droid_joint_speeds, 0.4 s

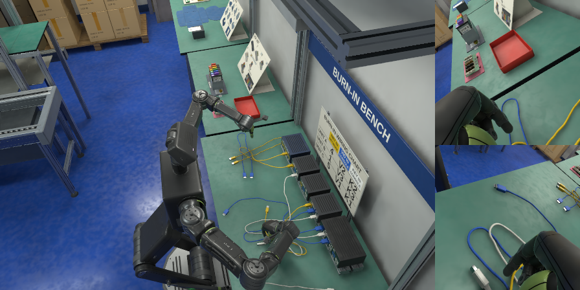R joints 92 59 -110 106 -55 62 106, 359 -201 56, -10 -4 -99, -31 95 0, 16, tips 15 25 124, 15 69 125, 7 43 74, -10 40 66, -21 39 59. L joints 113 66 -115 118 -115 106 -40, 430 401 172, 17 1 -99, 0 -100 -1, 11, tips 15 -28 125, 15 -66 125, 6 -43 74, -10 -40 66, -21 -39 60. Torso joints 387. Base. Camera 103 -976 1498, 7 71 -70, 98 -17 -8

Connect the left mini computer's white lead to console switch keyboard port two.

[-0.01, -0.04, -0.02, -0.06, 0.05, 0.03, 0.12, 0.89, 0.000, 0.010, 0.000, 0.000, -0.009, 0.000, 0.000, 0.000, 0.000, 0.000, 0.000, 0.000, 0.000, 0.000, 0.000, 0.00, 0.00, 0.00, 0.00, 0.00, 0.00, 0.00, 0.88, 0.000, 0.000, 0.000, 0.000, 0.000, 0.000, 0.000, 0.000, 0.000, 0.000, 0.000, 0.000, 0.000, 0.000, 0.000, 0.000, 0.000, 0.000, 0.000]
